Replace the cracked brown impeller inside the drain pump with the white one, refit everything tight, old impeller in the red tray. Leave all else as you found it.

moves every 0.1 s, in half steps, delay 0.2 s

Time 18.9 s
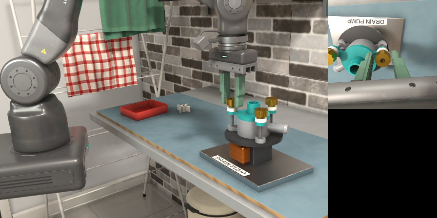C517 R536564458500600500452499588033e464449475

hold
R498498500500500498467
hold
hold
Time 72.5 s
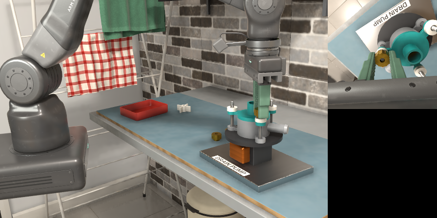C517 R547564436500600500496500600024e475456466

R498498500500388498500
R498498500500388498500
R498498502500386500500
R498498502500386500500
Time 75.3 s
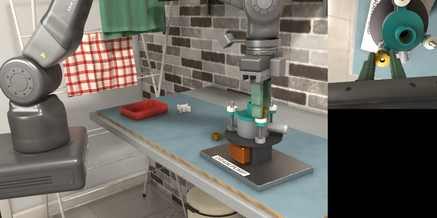C517 R547564436500600500556500583024e474455466

R498498502500496500500
R498498502500508500500
R498498502500546500500
R498498500500588500500
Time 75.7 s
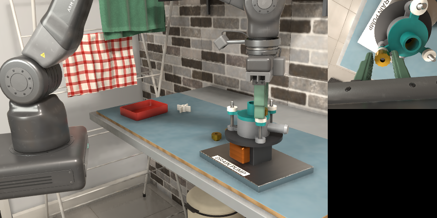C517 R547564436500600500538500592033e474455466

R498500500500610500500
R498500502500614500500
R498498502500614500500
R498498502500614500500
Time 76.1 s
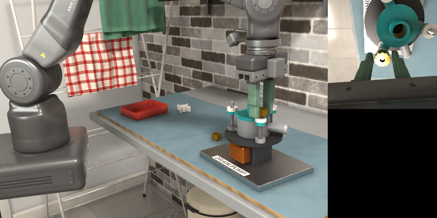C517 R547564436500600500586500551033e475456466

R498498500500614500500
R498498500500612500500
R498498500500612500500
R498498502500614500500
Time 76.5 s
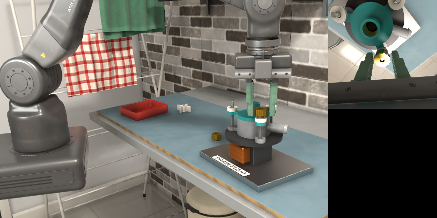C517 R547564436500600500596500471033e475456466

R496498502500614500500
R496498502500614500500
R498498500500614500500
R500498500500614500500
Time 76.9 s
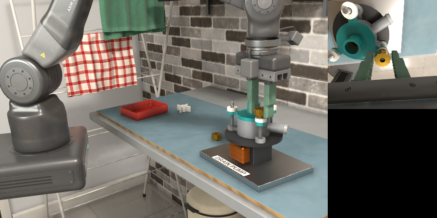C517 R547564436500600500543500410033e474455466

R498500500500614500500
R498500502500614500500
R498498502500612500500
R498498502500612500500
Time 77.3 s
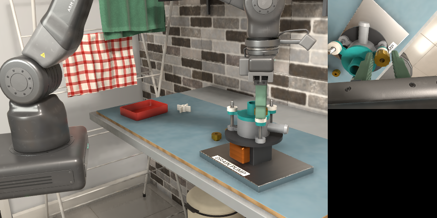C517 R547564436500600500461500408033e475456466

R498498500500614500500
R498498500500614500500
R498498500500614500500
R498498502500614498500
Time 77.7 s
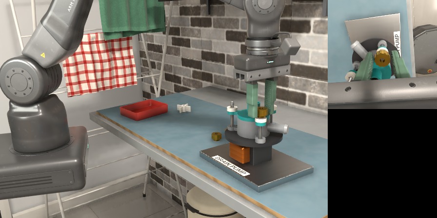C517 R547564436500600500406500467033e475456466

R498498502500614498500
R496498502500614500500
R498498500500614500500
R498498500500612500500
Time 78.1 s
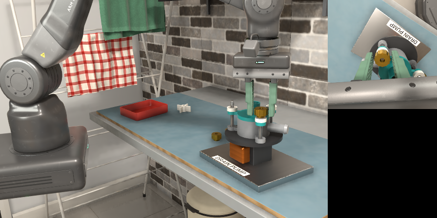C517 R547564436500600500412500548033e474455466

R498498500500612500500
R498498502500606500500
R498498502500568500500
R498500502500526500500
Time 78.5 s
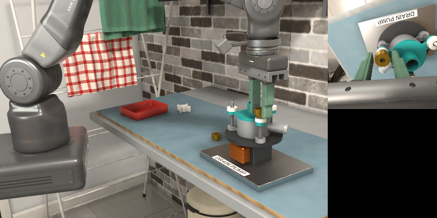C517 R547564436500600500476500597033e474455466

hold
R498498500500500500467
hold
hold
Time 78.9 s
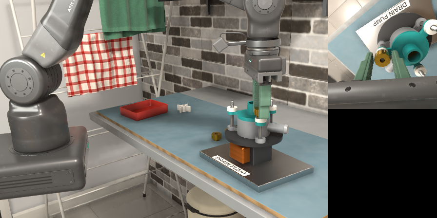C517 R547564436500600500496500600033e475456466

hold
hold
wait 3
R498498500500452500500
R498498500500406498500
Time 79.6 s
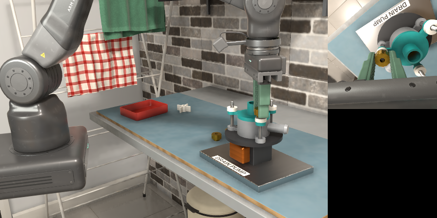C517 R547564436500600500496500600025e475456466

R498498500500388498500
R498498500500388500500
R498498500498386500500
R498498502500386500500
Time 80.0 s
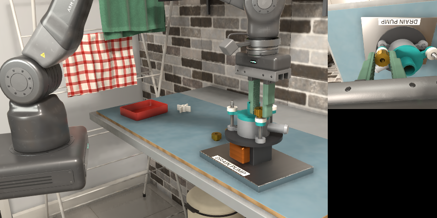C517 R547564436500600500437500578025e474455466

R498498502500386500500
R498498502500386500500
R498498500500386500500
R498498500500386500500
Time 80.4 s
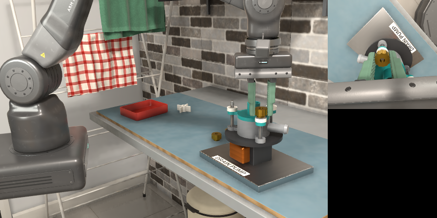C517 R547564436500600500400500505025e475455466

R498498500500386500500
R498498502500386500500
R498498502500386500500
R498498502500386500500
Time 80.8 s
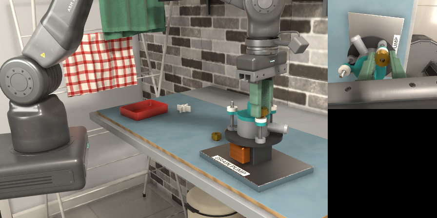C517 R547564436500600500429500429025e475456466

R498498500500388500500
R498498500500388500500
R498498500500386500500
R498498500500386500500
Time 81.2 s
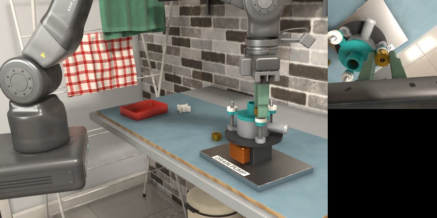C517 R547564436500600500504500400025e474455466

R498498500500386500500
R498498500500386500500
R498498500500386500500
R498498500500386500500
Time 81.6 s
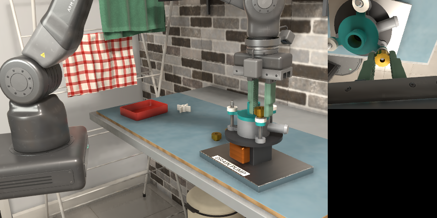C517 R547564436500600500577500437025e474455466

R498498500500386500500
R498498500500386500500
R498498500500386500500
R498498500500386500500
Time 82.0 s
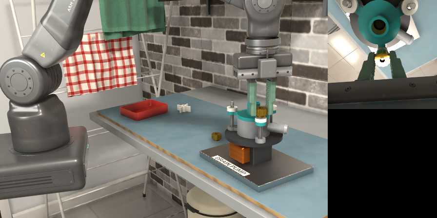C517 R547563436500600500599500515025e474455466

R498498500500386500500
R498498500500394500510
R498498500500434500508
R498498500500476500500
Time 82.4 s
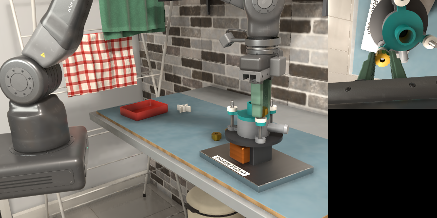C517 R547563436500600500556500583025e474455466

R498498500500496500500
hold
hold
R498500502500508500500
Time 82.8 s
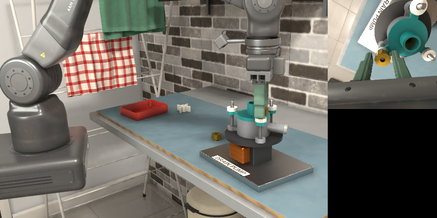C517 R547563436500600500538500593033e474455466

R498500502500546500500
R498498502500586500500
R498498502500606500500
R498498500500610500500
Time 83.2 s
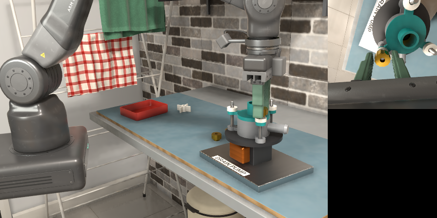C517 R547564436500600500558500582033e475456466

R498498500500610500500
R498498500500610500500
R498498502500610500500
R496498502500610500500
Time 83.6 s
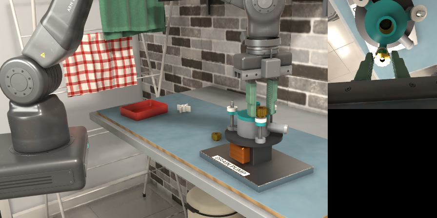C517 R547563436500600500599500515033e474455465

R498498502500610500500
R498498500500610500500
R498498500500612500500
R498498500500612500500
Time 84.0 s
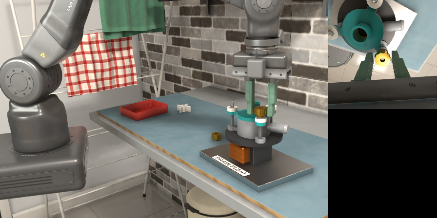C517 R547563436500600500579500439033e474455466

R498498502500610500500
R498500502500610500500
R498500502500610500500
R498498500500610500500
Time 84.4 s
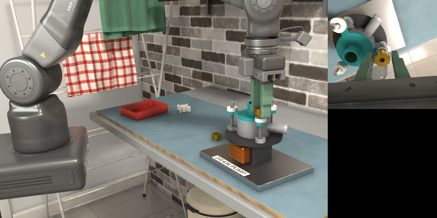C517 R547563436500600500510500400033e474455466

R498498500500610500500
R498498502500610500500
R498498502500612500500
R498498502500612500500
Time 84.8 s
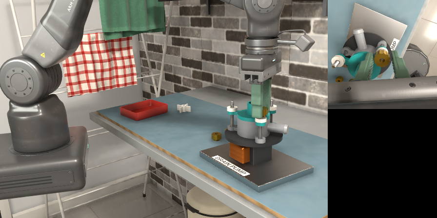C517 R547564436500600500434500424033e474455466

R498498500500610498500
R498498500500610498500
R498498500500610500500
R498498502500610500500
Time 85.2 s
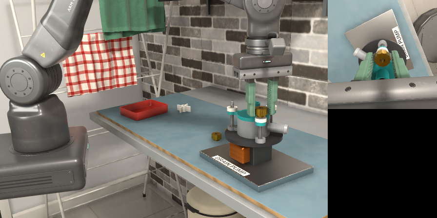C517 R547563436500600500400500496033e474455466

R498500502500610500500
R496498502500610498500
R498498500500612498500
R498498500500604500500
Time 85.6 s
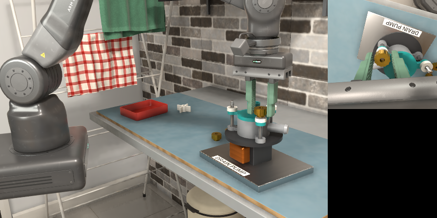C517 R547564436500600500428500570033e475455466

R498498500500566500500
hold
hold
R498498502500500500467
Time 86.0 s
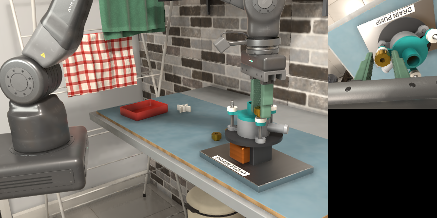C517 R547563436500600500480500598033e474455466

hold
hold
hold
hold
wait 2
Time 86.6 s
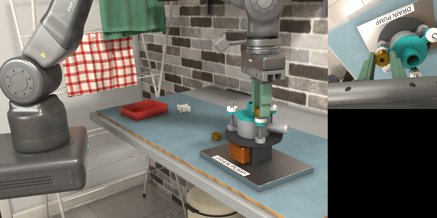C517 R547563436500600500480500598025e474455466

hold
R498500500500456500500
R498500500500414500500
R498500500500398500500
R498500502500396500500
R498500502500396500500
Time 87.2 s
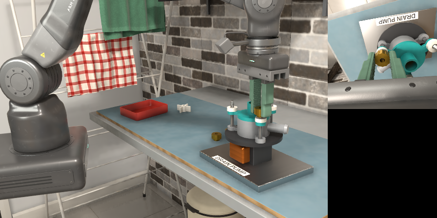C517 R547563436500600500452500588025e474455466

R498500502500396500500
R498500502500396500500
R498500502500396500500
R498500502500396500500
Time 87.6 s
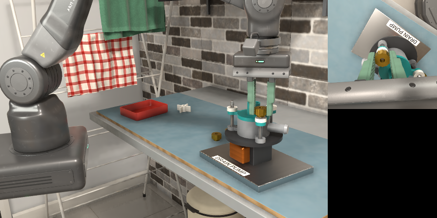C517 R547563436500600500405500530025e474455466

R498500502500396500500
R498500502500396500500
R498500502500396500500
R498500502500396500500
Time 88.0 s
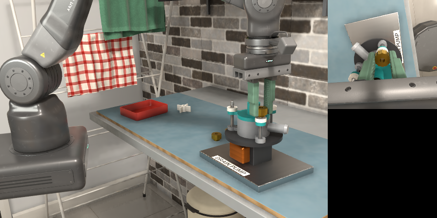C517 R547563436500600500410500456025e474455466

R498500502500396500500
R498500500500396500500
R496500500500394500500
R496500500500394500500
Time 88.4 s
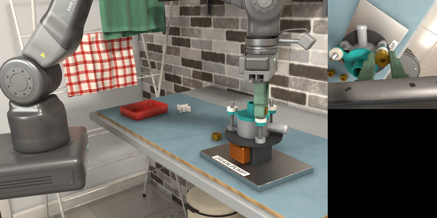C517 R547563436500600500466500406025e474455466

R498500502500396500500
R498500502500396500500
R498500500500396500500
R498500500500396500500
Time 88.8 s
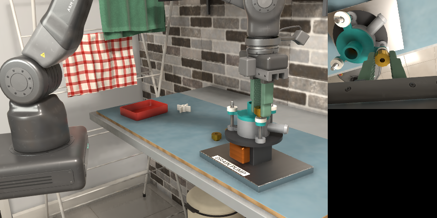C517 R547563436500600500541500409025e474455466

R498498502500404500500
R498496502500438500500
R496492500
R496492500
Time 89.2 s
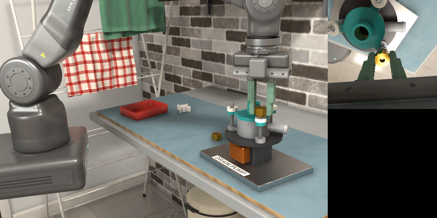C517 R547563436500600500592500461025e474455466

hold
hold
R498484500500506500500
R496472504500514500500
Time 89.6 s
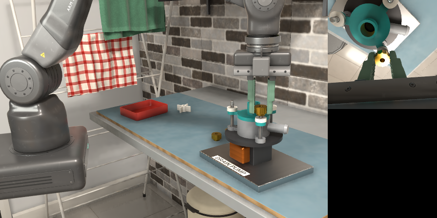C517 R547562436500600500596500471025e474455466

R487464522500522498500
R477466547500528498500
R466478571500532500500
R458492587500534502500
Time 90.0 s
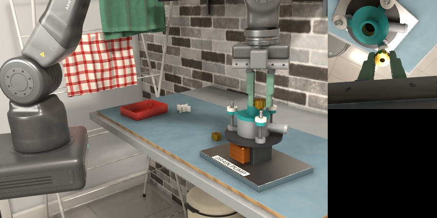C517 R546558438500600500592500462025e471453467

R453500595500534500500
R451502595500534500500
R452516587500536500500
R456536577502536500500
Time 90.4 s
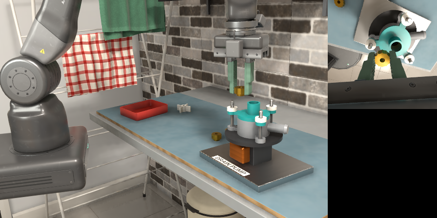C517 R538556455500600500580500441025e462447474

R460558565502536500500
R461572555500536500500
R461582549500536500500
R463586545502534500500
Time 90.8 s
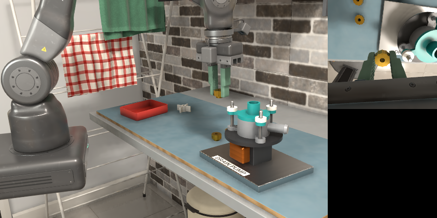C517 R529563472500600500562500422025e458446481

R467588539502534500500
R473590531500534500500
R482582518500530500500
R492568506500524500500
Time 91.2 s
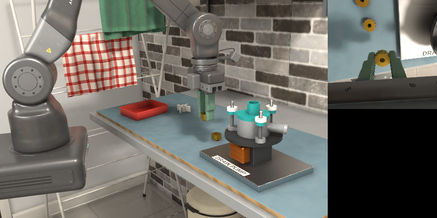C517 R522582481500600500540500408025e465450487

R498546500500514500500
R500526500500506500513
R498510500
hold
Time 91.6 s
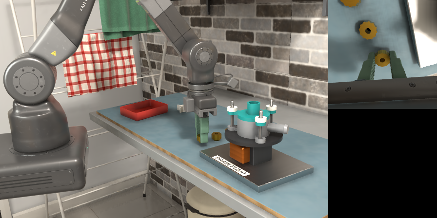C517 R520597484499600500523500403025e476457491

hold
hold
hold
hold
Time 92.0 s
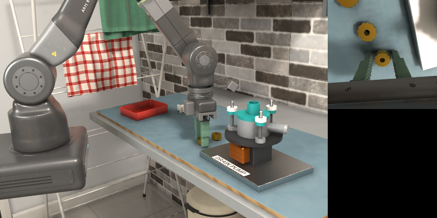C517 R520598484500600500522500402038e477458491

hold
R500480500500504498500
R500456498500506498500
R504428492502510500500
R510412484500514500500
R521406471500516500500
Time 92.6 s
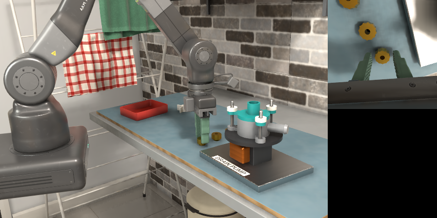C517 R520594484500600500520500402038e473455490

R529408461500516500500
R535410453500514500500
R535412451500514500500
R536422443500516500500
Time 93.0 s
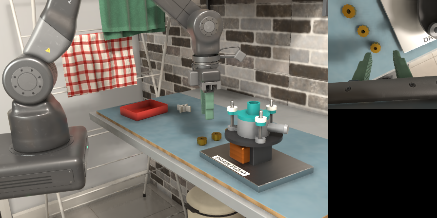C517 R524575478500600500509500400038e462448484

R536436435500516500500
R530466433500514500500
R522490441500512500500
R513508466
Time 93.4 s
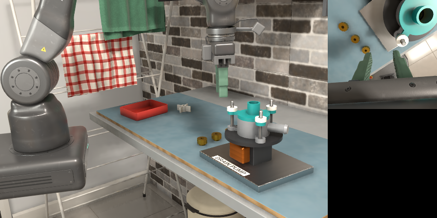C517 R532558466500600500498500400038e458445479

R504512488498502500500
hold
hold
hold
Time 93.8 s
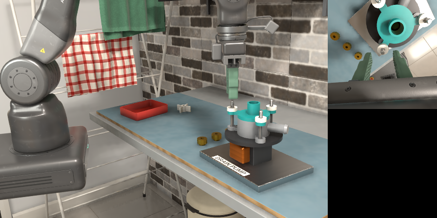C517 R536559458500600500492500400038e462447475

R498514500
R498530500
R498536500
R498532500
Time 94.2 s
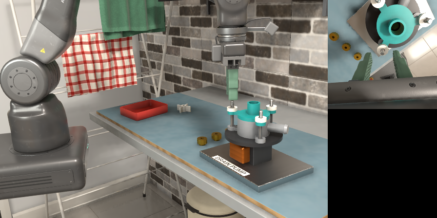C517 R536560458500600500492500400038e462447476

R498520500
hold
hold
R498498500500500500462
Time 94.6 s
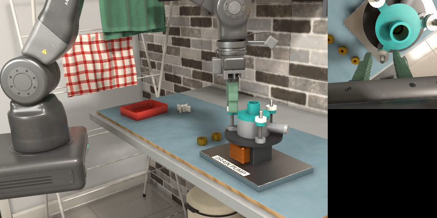C517 R536567458500600500492500400038e466450475

R498498500
hold
hold
hold
